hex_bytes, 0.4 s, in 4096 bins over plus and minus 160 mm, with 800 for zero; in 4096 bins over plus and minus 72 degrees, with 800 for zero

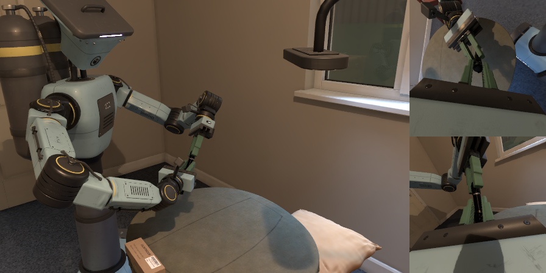R -68 454 1049, 33 -7 94, 94 13 -32, 17. L -53 425 1082, -31 72 -62, -42 48 77, 21. Camera 610, -1 32 95, 100 3 0

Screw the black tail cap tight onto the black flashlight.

800800800800800800FF58007FF8058027FBD93D8C
